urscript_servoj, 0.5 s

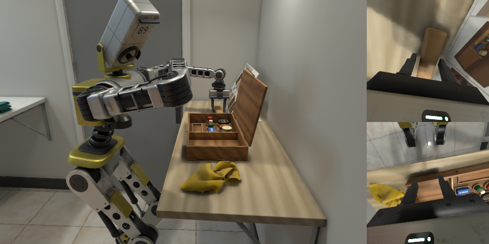R joints 104 13 -82 116 -73 94 -85, 284 12 963, 0 0 -100, -16 99 0, 52. L joints 98 78 -102 85 92 -86 -72, 419 495 855, 0 0 -100, 98 19 0, 56. Torso joints 321. Base. Camera 494 -969 1311, -18 92 -34, 98 19 -1
servoj([1.8090, 0.2337, -1.4345, 2.0244, -1.2784, 1.6357, -1.4862]) # right
rq_move(135) # right
servoj([1.7145, 1.3594, -1.7812, 1.4807, 1.6071, -1.5053, -1.2610]) # left
rq_move(125) # left
set_torso([0.321])
set_base([0.000, 0.000, 0.0000])

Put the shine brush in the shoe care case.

servoj([1.7130, 1.3598, -1.7815, 1.4820, 1.6072, -1.5029, -1.2603]) # left
rq_move(188) # left
